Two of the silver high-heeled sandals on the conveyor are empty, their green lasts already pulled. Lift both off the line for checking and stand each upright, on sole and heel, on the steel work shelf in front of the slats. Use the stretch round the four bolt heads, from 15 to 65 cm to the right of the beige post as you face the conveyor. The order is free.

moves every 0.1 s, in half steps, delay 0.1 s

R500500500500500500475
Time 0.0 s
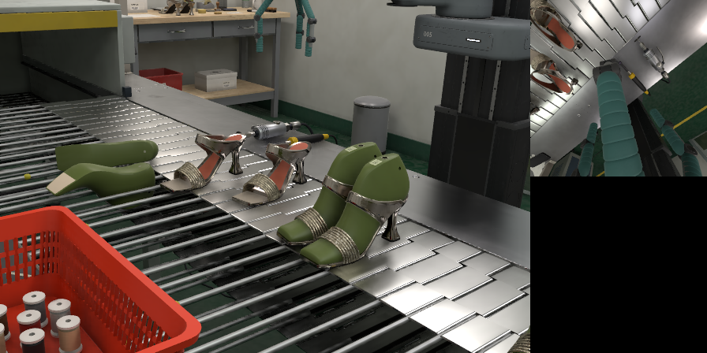C520 R516554627500600500438500579128e558439637

R502514479
R507534447
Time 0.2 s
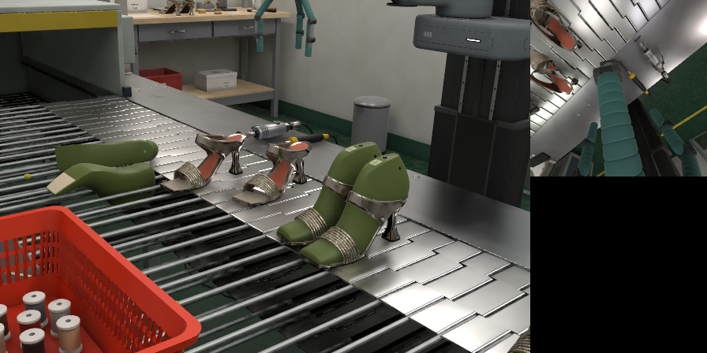C520 R516554627500600500438500579124e558439637

R511550418500504500500
R510558406500508500500
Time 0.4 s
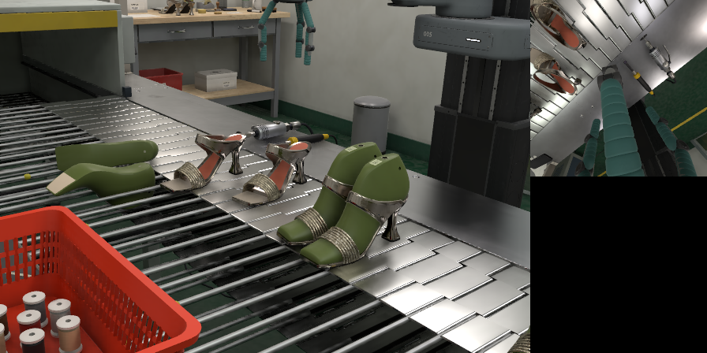C520 R517559620500600500439500579109e556440633

R511560404500516500500
R511560404499524502500
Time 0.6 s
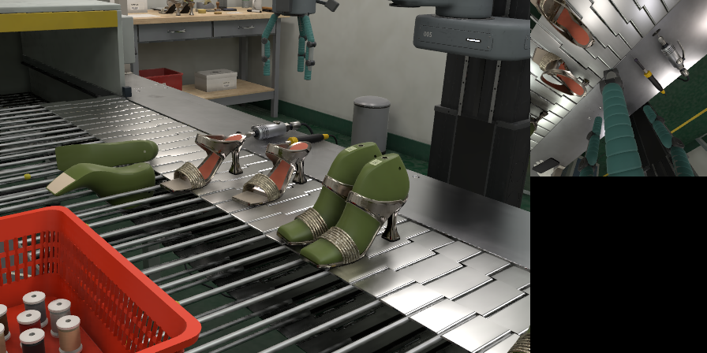C520 R518565610501600500442500581103e552443626

R511558404499528502500
R511558404499528502500
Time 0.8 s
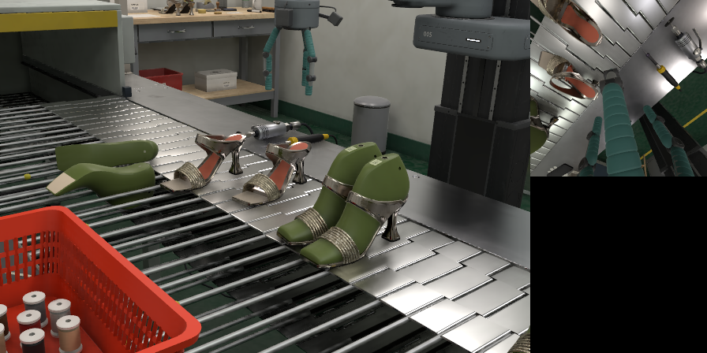C520 R520572600500600501450500587103e549447616

R509554410499526502500
R509548422497522501500
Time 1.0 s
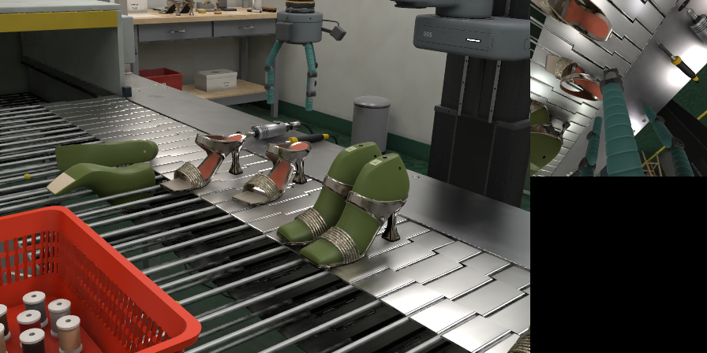C520 R521578589500600501459499591103e546452607

R507532447497514501500
R503514478
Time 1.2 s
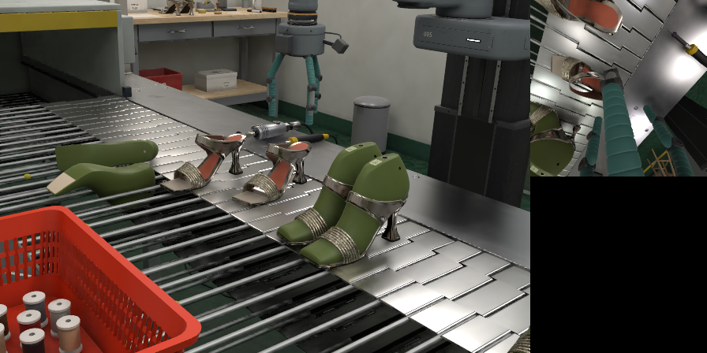C520 R522583582501600501466500594103e545457599

hold
hold
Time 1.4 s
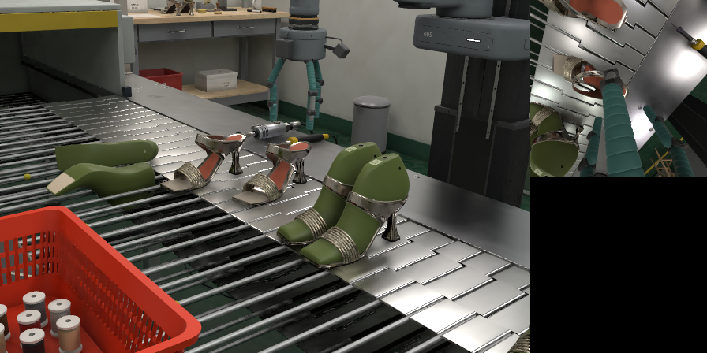C520 R522584580500600500467500595103e545458597

hold
hold
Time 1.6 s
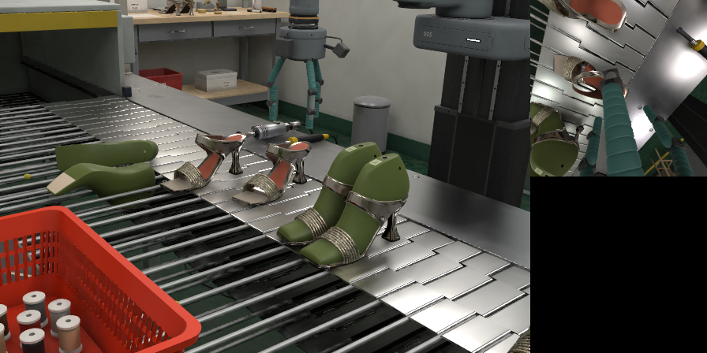C520 R522584580500600500467500595103e545458597

R498536492
R497574486
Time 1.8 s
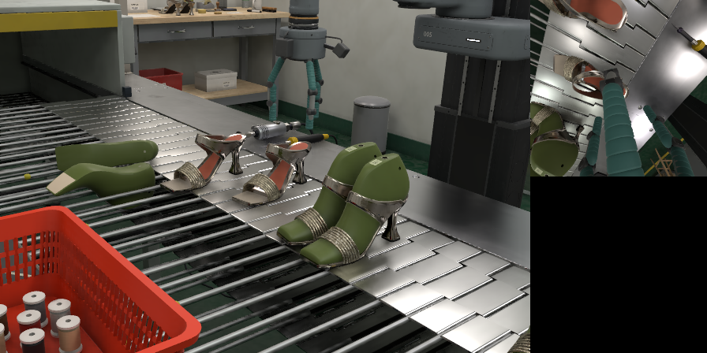C520 R522585580500600500467500594103e545458597

R497586486
R498578492500500500460
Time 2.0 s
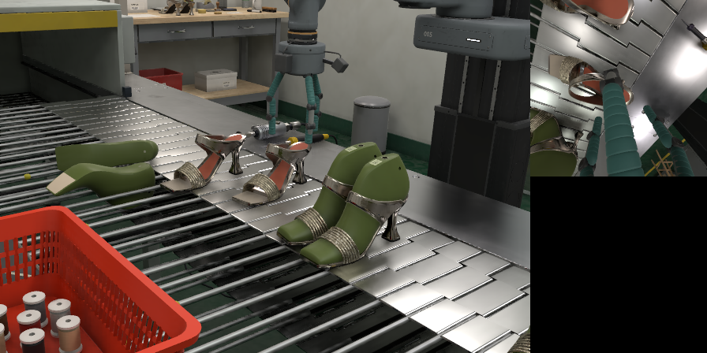C520 R522594578501600500467500594103e542464594

R499562497499500502460
R500548500499500502460
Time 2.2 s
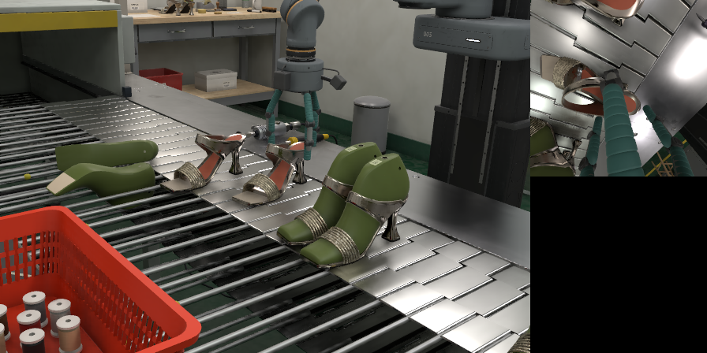C520 R522602578501600500467500594098e539471591

R500526500499500502460
R500508500500500500460
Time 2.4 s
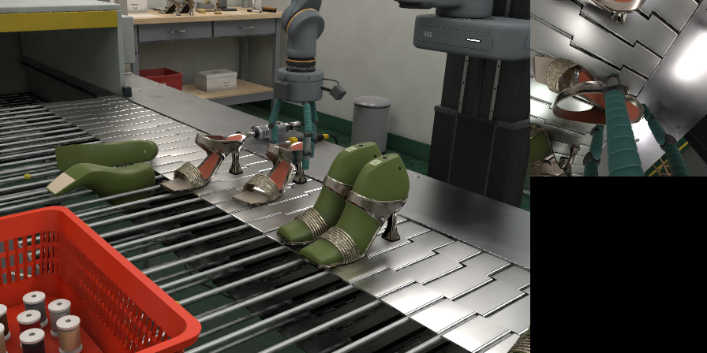C520 R522607578500600500467500594082e537476589

R500500500500500500460
R500500500500500500460
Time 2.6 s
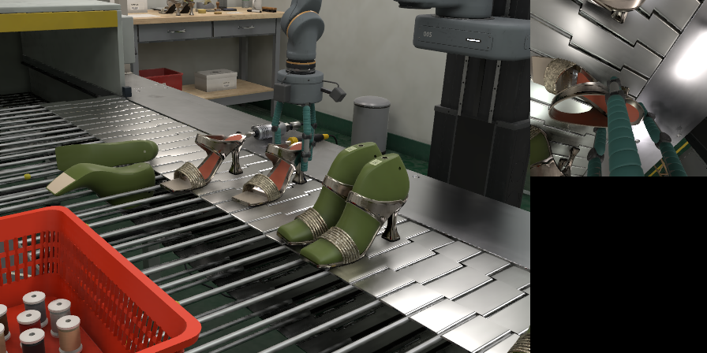C520 R522607578500600500467500595072e536477589

R500500500500500500490
R500496500500500500490
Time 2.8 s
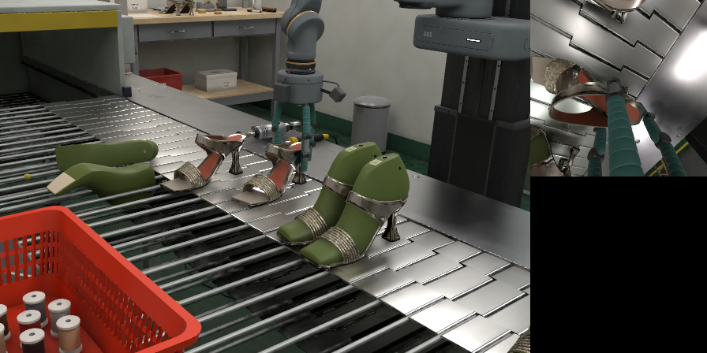C520 R522607578500600500467500595071e536477589

R502474501499500502490
R509450501
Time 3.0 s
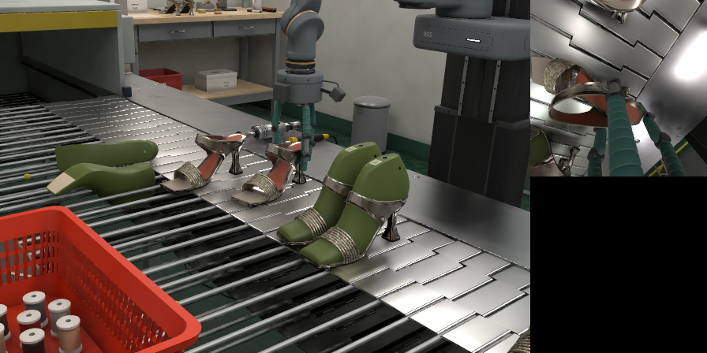C520 R522606578500600500467500595070e536477589

R533442501500494500500
R553452499501490498500
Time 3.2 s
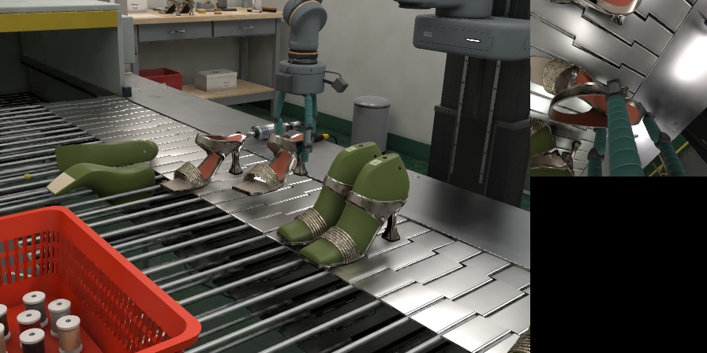C520 R523600578499600500467500594070e538472590

R540472498
R516490498500498500500
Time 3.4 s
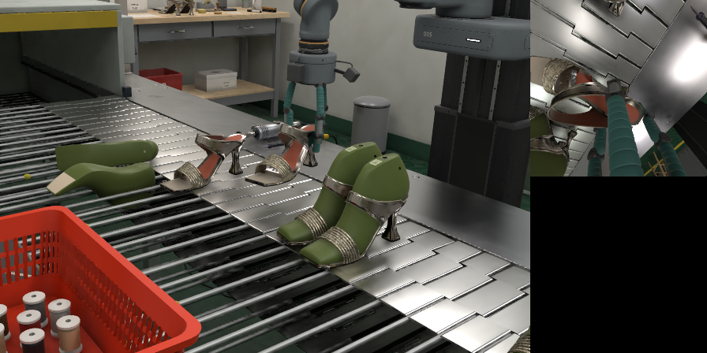C520 R529596578500600500463500593069e543466590

hold
hold
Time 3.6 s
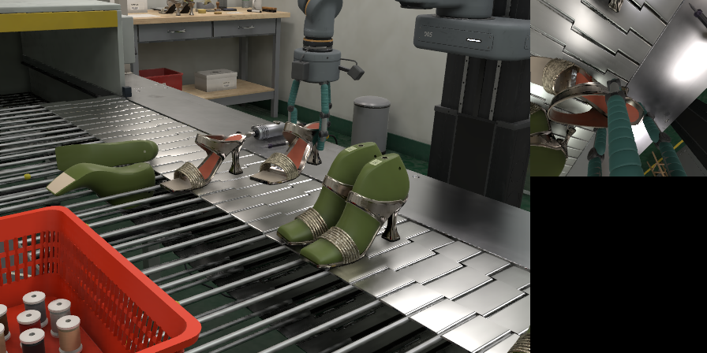C520 R530595578500600500463500593069e544465590

hold
hold
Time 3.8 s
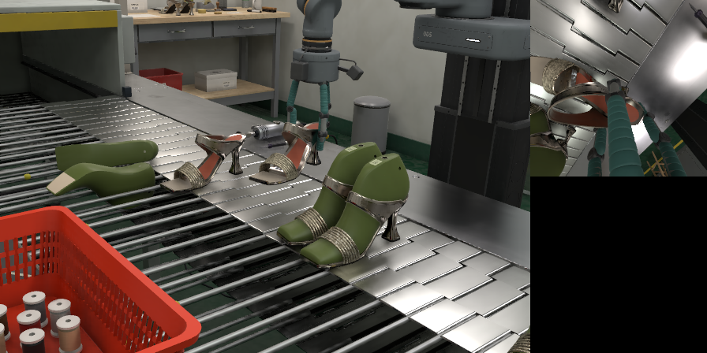C520 R530595578500600500463500593069e544465590

R537494503500490500500
R570490506500480500500
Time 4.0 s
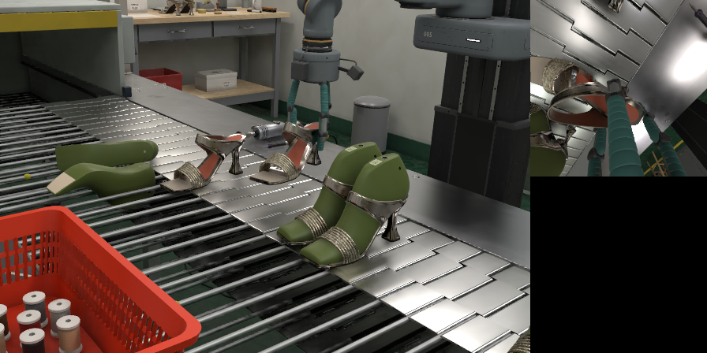C520 R530595578500600500463500593069e544465590

R575488507499480502500
R560492507500484500500
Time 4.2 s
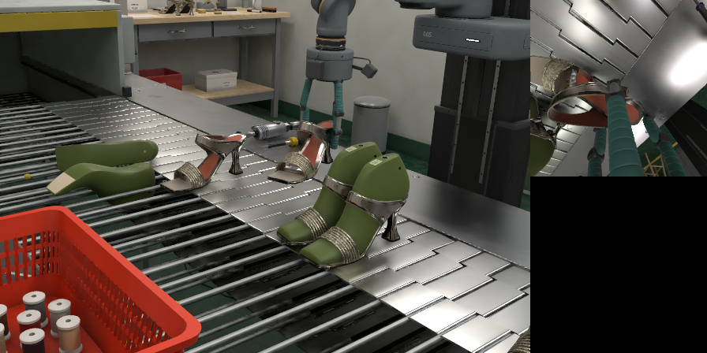C520 R539594579500600500455500589069e547463588

R548494508501484498500
R545494508501484498500
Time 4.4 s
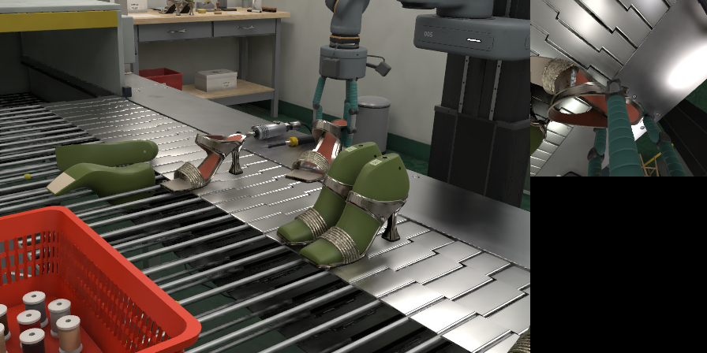C520 R545593579499600500450500586069e550461586

R552492508500482500500
R564494509500480500500e539492495
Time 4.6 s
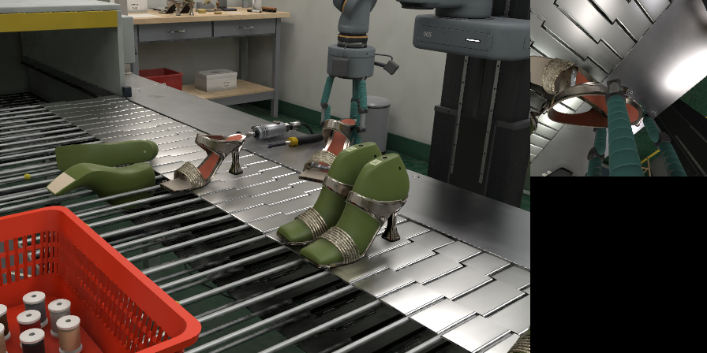C520 R550593580500600500444500583069e553460585

R568494509500478500500
R579496507501472498500
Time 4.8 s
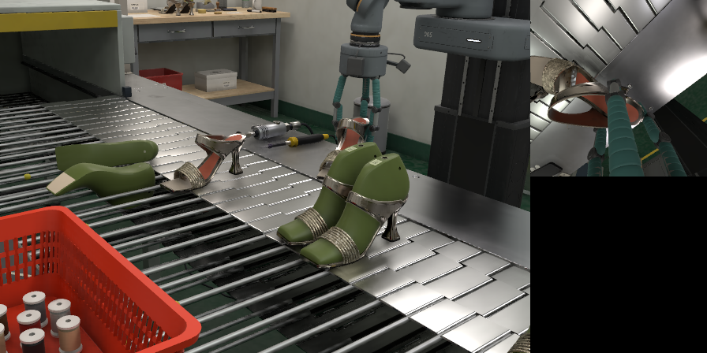C520 R557592581499600500438499579069e557459583

R592498496499468497500
R600504480501466498500
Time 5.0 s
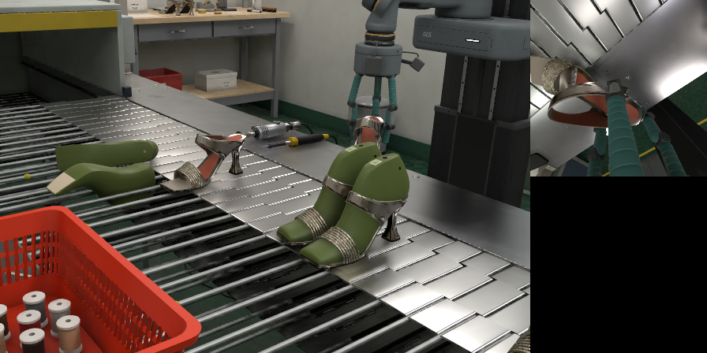C520 R565592581500600500430500571069e563459581

R600506473500464500500
R594514464498466499500
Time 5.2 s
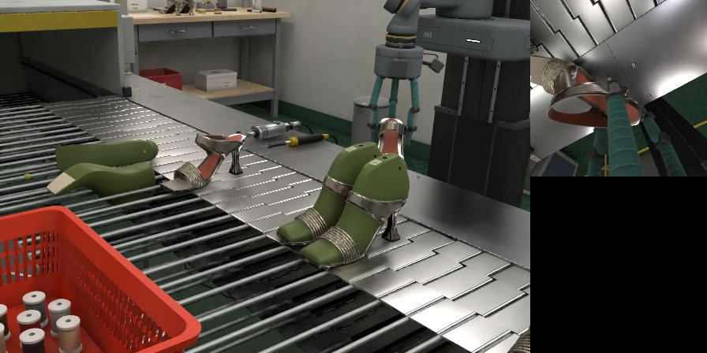C520 R576592579499600500421499561069e573459578

R588520455499468497500
R574526453499472497500
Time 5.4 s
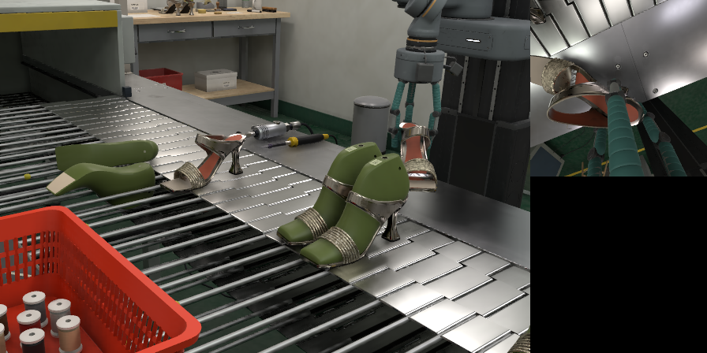C520 R586594575499600500414499551069e584461573

R560532461498478499500
R540534472498486499500
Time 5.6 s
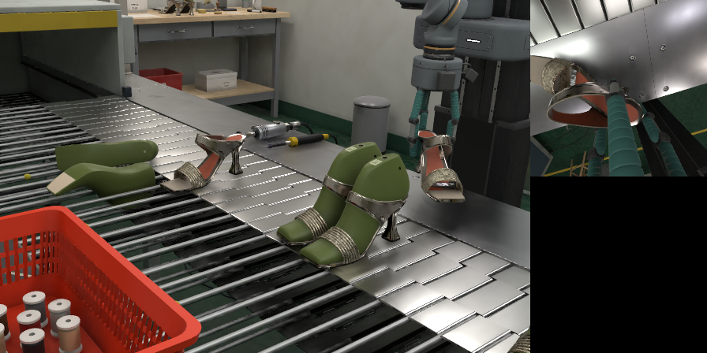C520 R594597570500600501409499542069e592463567

R523534484
R508532491
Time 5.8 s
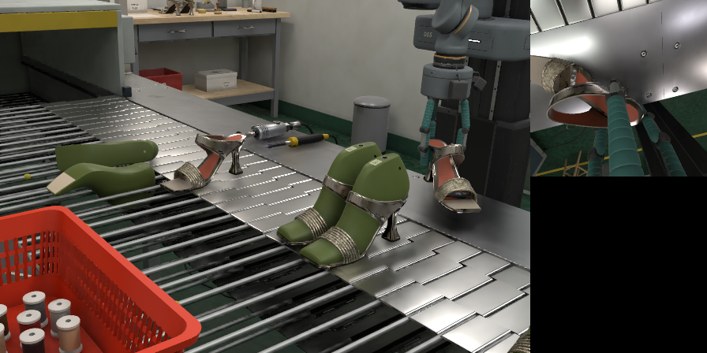C520 R598601568500600501408499538069e598467563

R502526497
R500516500
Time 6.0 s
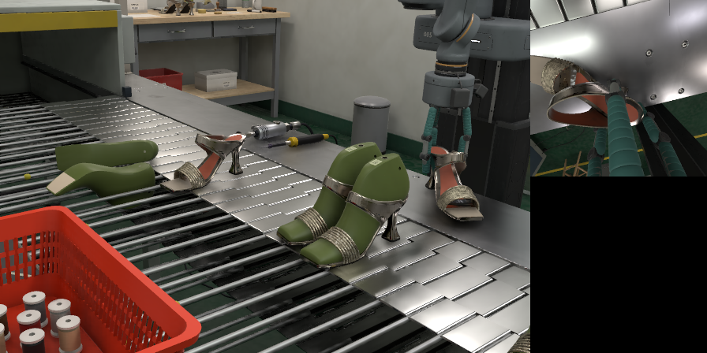C520 R599605567500600501408500538069e599471561

hold
hold
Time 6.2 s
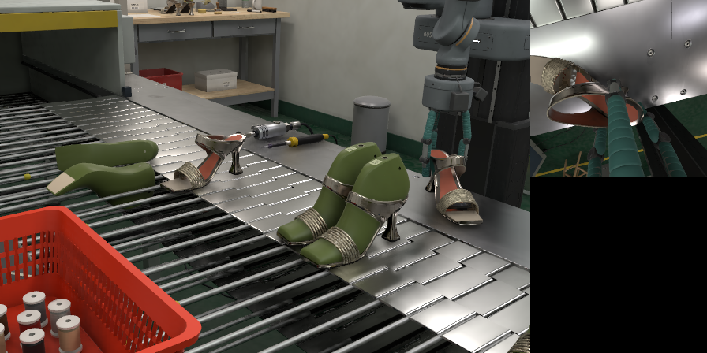C520 R599606567500600500408500538069e599473560

R500502500500500500532
hold
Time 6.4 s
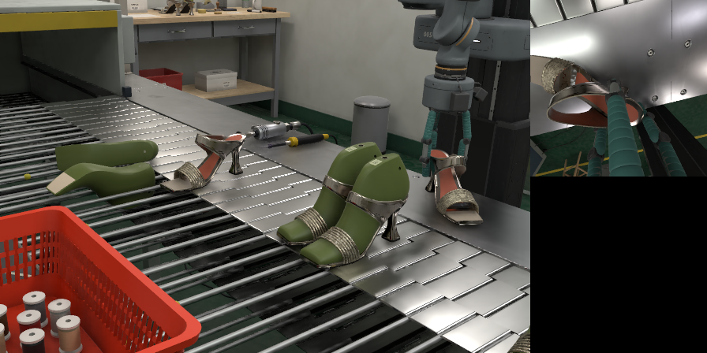C520 R599606567500600500408500538069e599473560

hold
hold
